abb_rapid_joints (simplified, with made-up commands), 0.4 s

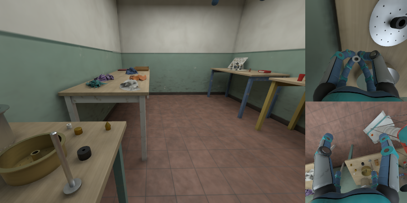R joints 103 96 -61 115 -55 112 140, 314 -368 466, 0 0 -100, 0 100 0, 126, tips 0 -73 123, 72 0 123, 0 72 123, -72 0 123. L joints 44 103 -112 66 -29 44 -133, 166 779 61, 0 -1 -100, 29 -96 1, 12, tips 0 13 122, 12 0 123, 0 -12 123, -13 0 122. Torso joints 435. Base. Camera 157 -47 328, 80 -48 -35, -51 -86 0
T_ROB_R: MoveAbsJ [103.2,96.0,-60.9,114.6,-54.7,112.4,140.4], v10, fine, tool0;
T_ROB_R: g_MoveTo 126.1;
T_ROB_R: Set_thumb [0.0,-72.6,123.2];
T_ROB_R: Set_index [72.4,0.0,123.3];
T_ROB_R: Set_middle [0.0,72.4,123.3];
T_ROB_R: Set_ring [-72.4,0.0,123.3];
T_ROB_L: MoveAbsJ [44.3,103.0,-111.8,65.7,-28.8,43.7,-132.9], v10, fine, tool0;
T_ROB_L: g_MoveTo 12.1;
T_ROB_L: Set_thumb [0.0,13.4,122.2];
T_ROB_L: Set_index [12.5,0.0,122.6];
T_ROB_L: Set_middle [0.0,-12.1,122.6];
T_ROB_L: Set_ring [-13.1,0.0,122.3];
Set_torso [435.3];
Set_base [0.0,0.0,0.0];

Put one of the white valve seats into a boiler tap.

T_ROB_R: Set_ring [-72.3,0.0,123.3];
T_ROB_L: MoveAbsJ [56.3,120.3,-103.0,89.4,-56.5,51.4,-107.5], v300, fine, tool0;
T_ROB_L: g_MoveTo 0.0;
T_ROB_L: Set_thumb [0.0,-2.8,112.3];
T_ROB_L: Set_index [-11.5,0.0,106.7];
T_ROB_L: Set_middle [0.0,11.8,105.8];
T_ROB_L: Set_ring [10.1,0.0,107.1];
Set_base [0.3,0.0,0.0];
